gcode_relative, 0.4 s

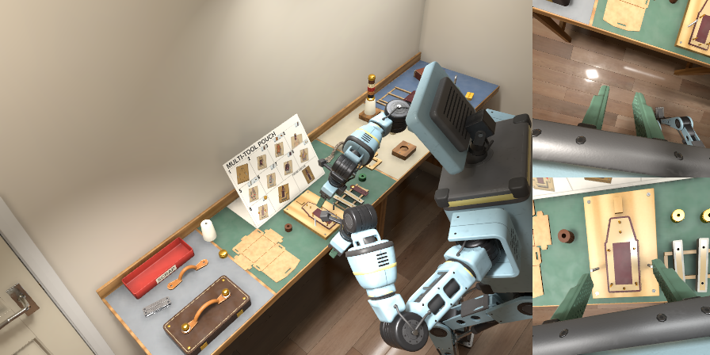R 591 23 934, 36 -9 -93, -25 -97 -1, 81. L 448 350 1073, 34 -11 -93, -33 -95 0, 33. Base. Camera 198 1187 2213, 35 -64 -68, -92 -39 -11

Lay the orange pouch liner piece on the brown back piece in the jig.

T1 G91 G1 X19.1 Y-23.8 Z61.2 A0.2 B1.4 C11.5 S80.8
